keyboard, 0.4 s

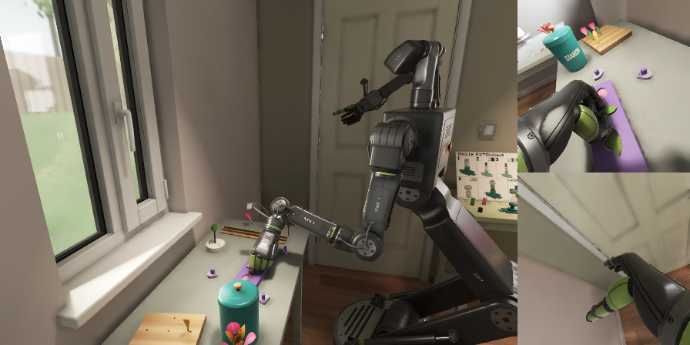R 407 112 1452, -80 35 49, 59 25 77, 96, tips 15 -12 123, 21 106 124, 4 106 125, -13 107 122, -28 104 102. L -31 562 825, -28 96 7, 30 2 95, 2, tips 18 -34 106, 18 -58 108, 7 -43 69, -10 -41 62, -21 -39 56. Base. Camera 577, -1 27 96, 100 2 0

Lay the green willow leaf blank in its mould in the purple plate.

L> f2 x2
